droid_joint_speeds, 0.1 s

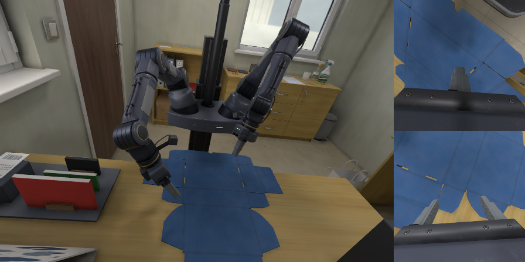R joints 5 62 -5 50 15 73 52, 633 -164 78, -6 51 -86, 90 40 17, 88. L joints -16 31 -7 122 -8 13 42, 431 94 77, 26 -28 -93, -41 84 -37, 0. Torso joints 485. Base. Camera 1058 -146 560, -85 8 -53, 2 99 12

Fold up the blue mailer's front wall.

[0.10, 0.34, 0.14, -0.46, 0.59, 0.10, 1.03, 0.00, -0.14, 0.06, 0.43, 0.74, 0.71, -1.16, 0.66, 1.00, 0.000, 0.000, 0.000, 0.00]
